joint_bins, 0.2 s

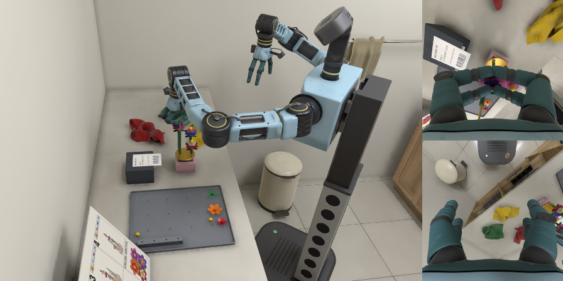R joints 99 24 -63 110 109 -115 2, 344 -51 1189, 0 0 -100, 0 100 0, 112, tips 19 -66 131, 19 66 131, -19 66 131, -19 -66 131. L joints 82 48 -72 85 -98 100 -76, 543 275 1038, 4 1 -100, -37 -93 -2, 0, tips 19 6 108, 19 -6 107, -19 -9 109, -19 8 108. Torso joints 733. Base. Camera -180 1256 1855, 40 -70 -59, -85 -53 6

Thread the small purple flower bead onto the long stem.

128 128 128 128 128 128 128 255 128 128 128 128 128 128 128 128 128 128 128 128 129 125 128 123 130 131 126 1 128 128 128 128 128 128 128 128 128 128 129 129 128 128 128 128
